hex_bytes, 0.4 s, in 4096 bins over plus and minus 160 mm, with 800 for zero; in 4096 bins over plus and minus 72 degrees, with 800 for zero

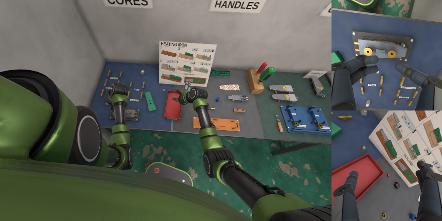R 101 795 548, -11 57 81, 61 -60 51, 126, tips 0 -75 146, 12 74 147, -12 74 147. L -314 839 439, 0 100 4, -100 0 6, 32, tips 0 25 129, 12 -24 130, -12 -24 130. Base. Head 20 63. Camera 945, 0 89 45, 100 0 0

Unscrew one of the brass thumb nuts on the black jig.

8017FF8008008008000008008008008008008008008008008027FD83D80B80C80FBE2800800800800800800800800800800800800800800
